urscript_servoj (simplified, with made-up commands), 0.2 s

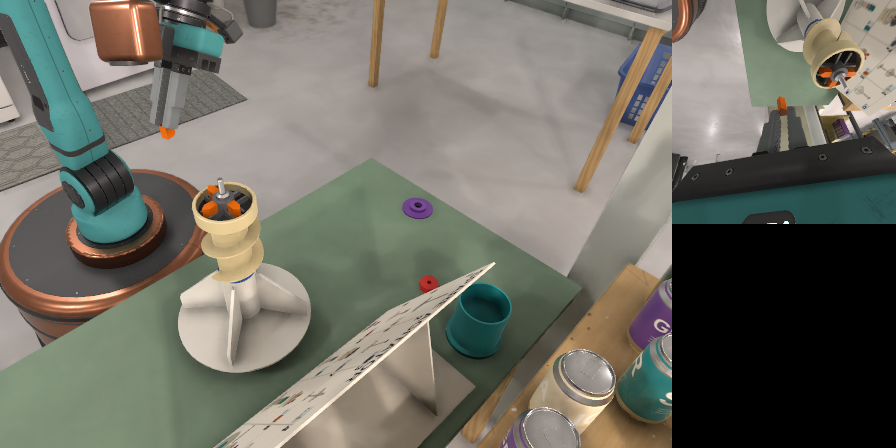R joints 1 -7 98 -32 84 84, 596 -129 378, 6 -52 -85, 99 11 1, 11. Base. Camera 1092 -475 724, -39 61 -69, 84 55 2
servoj([0.0238, -0.1257, 1.7172, -0.5516, 1.4745, 1.4677])
rq_move(230)
set_base([0.000, 0.000, 0.0000])

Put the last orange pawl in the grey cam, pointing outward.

servoj([0.0018, -0.0047, 1.6112, -0.5509, 1.5951, 1.6810])
rq_move(232)
